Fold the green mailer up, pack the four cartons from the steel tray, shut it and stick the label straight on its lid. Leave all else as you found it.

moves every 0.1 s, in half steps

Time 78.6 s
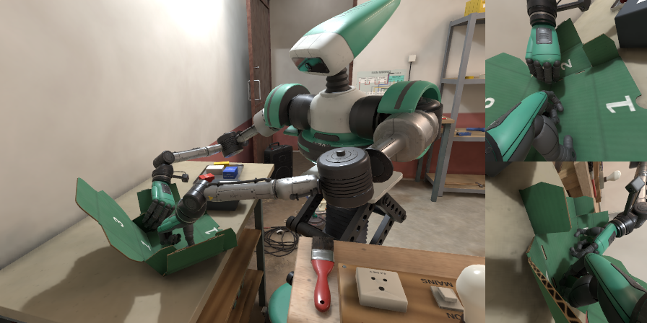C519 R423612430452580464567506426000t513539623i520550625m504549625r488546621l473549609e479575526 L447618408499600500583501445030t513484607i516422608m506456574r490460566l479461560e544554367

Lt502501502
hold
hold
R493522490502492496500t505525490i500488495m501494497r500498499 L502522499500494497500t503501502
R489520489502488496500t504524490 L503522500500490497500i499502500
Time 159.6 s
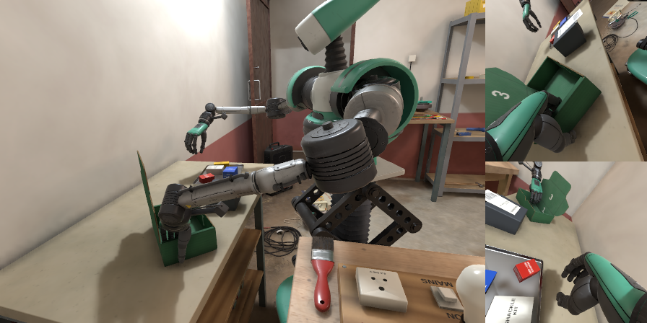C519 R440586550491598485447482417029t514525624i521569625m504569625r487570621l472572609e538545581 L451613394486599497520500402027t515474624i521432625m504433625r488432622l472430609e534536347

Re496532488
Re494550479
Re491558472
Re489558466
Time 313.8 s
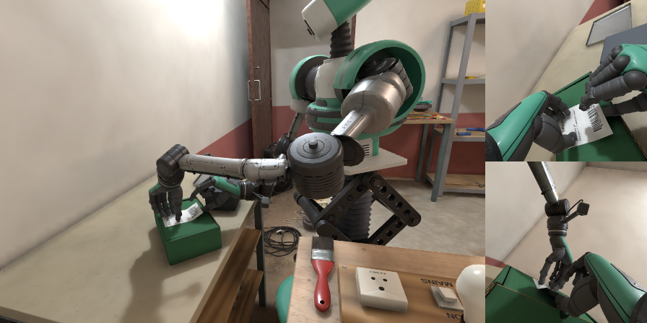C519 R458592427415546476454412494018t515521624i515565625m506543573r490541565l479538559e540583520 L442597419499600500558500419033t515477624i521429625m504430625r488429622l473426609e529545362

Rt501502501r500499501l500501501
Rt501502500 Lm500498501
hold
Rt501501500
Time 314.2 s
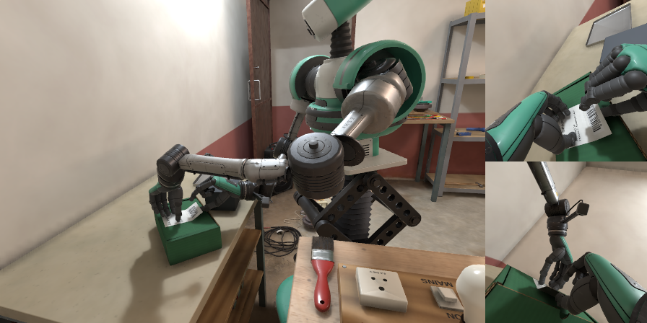C519 R459592427415546476454412494016t515523624i515565625m506543574r490540566l479539560e540583520 L442597419499600500558501419033t515477624i521429625m504429625r488429622l473426609e529545362

Rt501501500
Lm500498502
Lt500500501
hold
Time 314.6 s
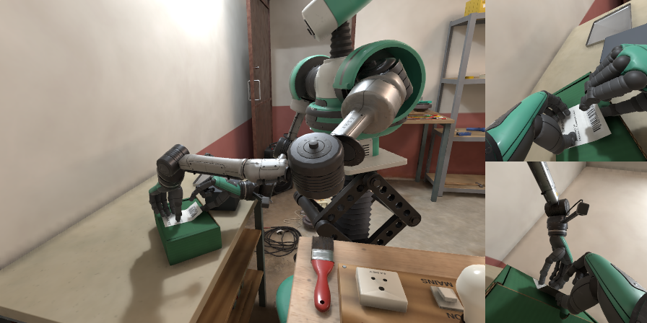C519 R459592427415546476454412494015t515524624i515565625m506543574r490540566l479539560e540583520 L442597419499600500558501419033t515477624i521429625m504430625r488429622l473426609e529545362

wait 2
Rt501500500 Lm500497501
hold
Lt501500500
hold
Rt501499500
hold
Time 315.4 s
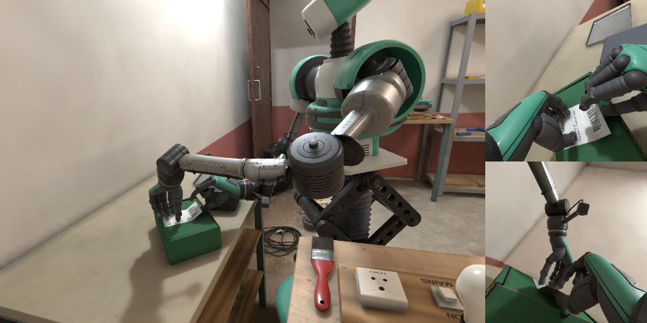C519 R458592427415546476454412494015t515524624i515565625m506543574r490540566l479539560e540583520 L442597419499600500558500419033t515477625i521429625m504429625r488429622l473426609e529545362

Lt500501500m499497502
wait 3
Lt501501500
Lm500496501
hold
hold
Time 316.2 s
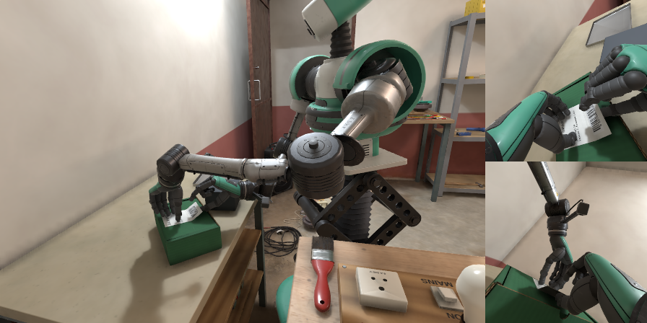C519 R458592427415546476454412494016t515523624i515565625m506543574r490540566l479539560e540583520 L442597419499600500558501419033t515477624i521429625m504430625r488429622l473426609e529545362

Lt501501500m500496502
Li500501500m500496502
hold
Lm500495502
Lt501501500
hold
hold
Lt501501500
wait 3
Rt501500500 Lm499494502
Rt500501500
R499502498
Lt500500501
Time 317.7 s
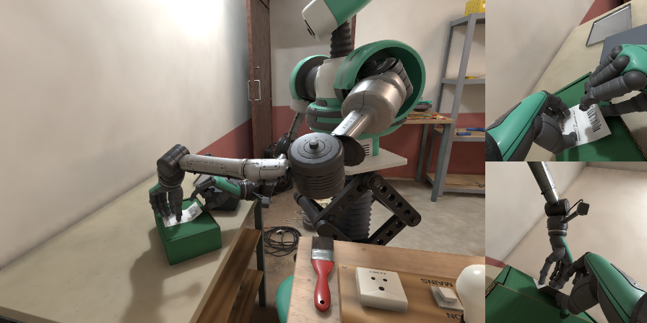C519 R459592426415546476454412494015t515524624i515565625m506543574r490540566l479539560e540583520 L442597419499600500558501419034t516478624i521429625m504429625r488429622l473426609e529545362

R497502500t501500500
Rt501499500
hold
Lt499501500m500495502
R503500500
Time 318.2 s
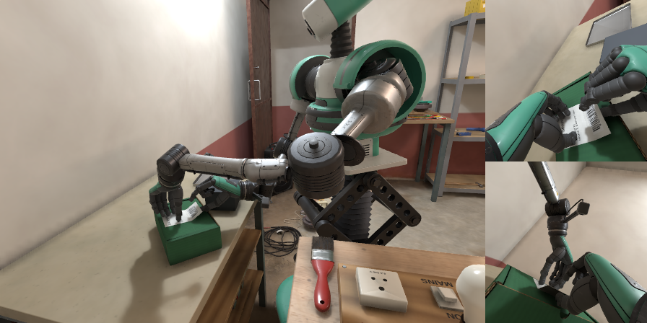C519 R458592427415546476454412494016t515524624i515565625m506543574r490540566l479539560e540583520 L442597419499600500558500419033t516477625i521429625m504429625r488429622l473426609e529545362

R512500506t500501500
R523500510t500503500
R528498514t500504500
R521484527t499504500e507500535
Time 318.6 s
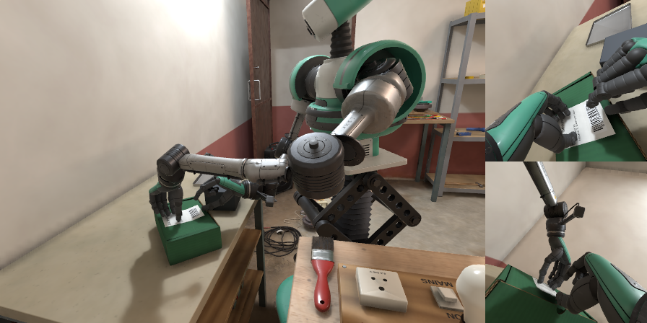C519 R462592428415546476454412494013t516526624i515565625m506543574r490540566l479539560e542583523 L442597419499600500559500419033t516477625i521429625m504429625r488429622l473426609e529545362

R506460551
R485442572t500502500 L502506499t498501500
R466444581t500501500 L503494500
R453454584 L512486506
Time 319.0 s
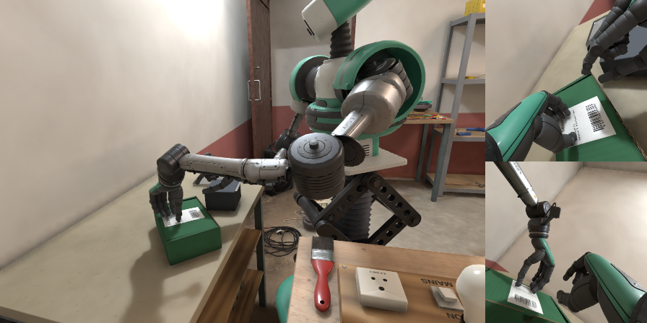C519 R461583441415547476453412494011t515529624i515565625m506543574r490540566l479539560e542581535 L442597419500600500559500419034t514478625i521429625m504427626r488429622l473426609e529545361

R446460584 L528488517t501500500
R446460584e484464568 L536500518m500503499
R446460584e483460566 L527518512m500505498
R455466570501500502500 L511522504
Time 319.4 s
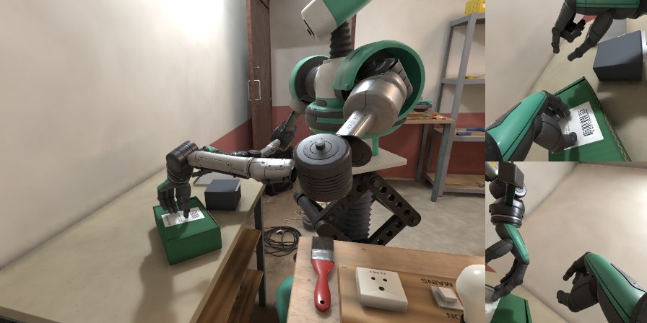C519 R450575458415546475454412494011t515529624i515565625m506543574r490540566l479539560e539574549 L448596422500600500559500419035t515478625i521429625m504427626r488429622l473426609e532545359

R474484538
R491496512 L504504499
L508492501t500499500i500499500
L520484507m501500501
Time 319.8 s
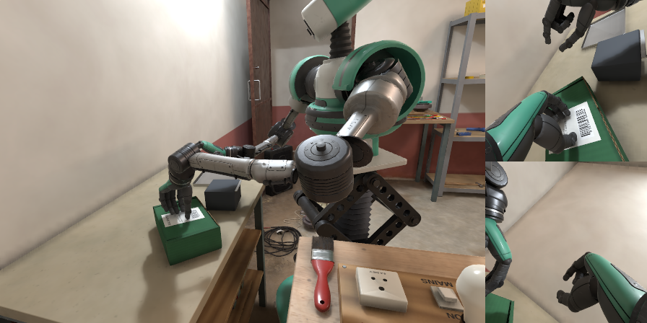C519 R447573463415546475454411493011t515529624i515565625m506543574r490540566l479539560e539572552 L448597422500600500559500419034t515478625i521430625m503429625r488429622l473426609e532545359

L540484520
L548500524
L535518516
L514524505
